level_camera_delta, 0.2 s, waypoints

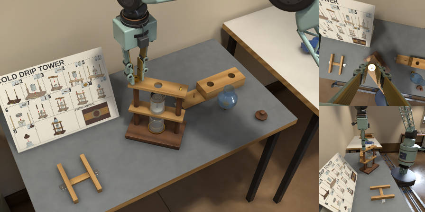R -54 983 1042, 0 100 0, 84 0 54, 26. Base. Camera 1275, 2 74 67, 100 -3 0

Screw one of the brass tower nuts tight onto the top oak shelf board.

R500500500500540500493 B500500500
